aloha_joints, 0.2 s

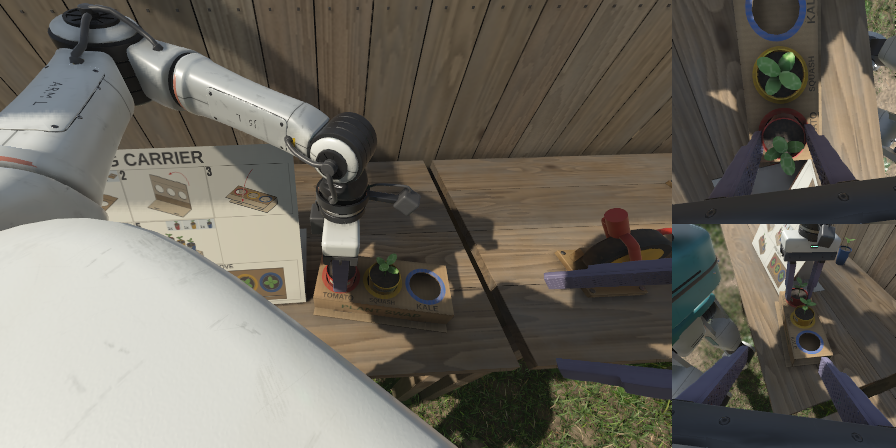R joints 91 62 -87 111 133 -67 118, 380 -106 1007, -18 72 -67, 97 24 0, 100. L joints 103 51 -108 130 -88 79 -159, 339 185 889, 0 0 -100, -84 -55 0, 57. Torso joints 338. Base. Head 36 49. Camera 133 46 1304, 53 39 -75, 59 -81 0
[1.799, 0.885, -1.879, 2.268, -1.542, 1.377, -2.775, 0.45, 1.580, 1.077, -1.521, 1.932, 2.315, -1.170, 2.056, 0.78, 0.338, 0.000, 0.000, 0.000, 0.630, 0.853]

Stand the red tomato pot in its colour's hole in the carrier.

[1.795, 0.884, -1.881, 2.268, -1.547, 1.374, -2.773, 0.61, 1.580, 1.077, -1.521, 1.932, 2.315, -1.170, 2.056, 0.78, 0.338, 0.000, 0.000, 0.000, 0.629, 0.853]
